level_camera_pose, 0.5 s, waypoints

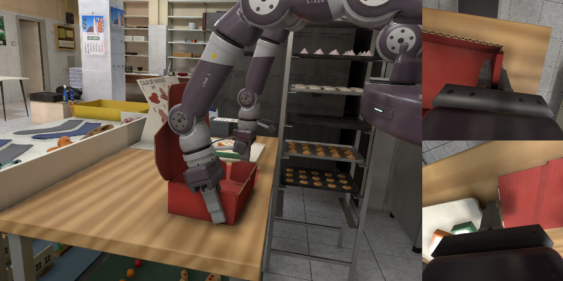R 130 335 1023, 0 100 1, -31 1 -95, 0. L 34 328 629, 36 93 -13, -31 -2 -95, 13. Base. Camera 347, 1 25 97, 100 -4 0
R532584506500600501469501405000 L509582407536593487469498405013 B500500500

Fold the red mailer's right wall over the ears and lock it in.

R530584504500600501470501405000 L510584407540590483469496405004
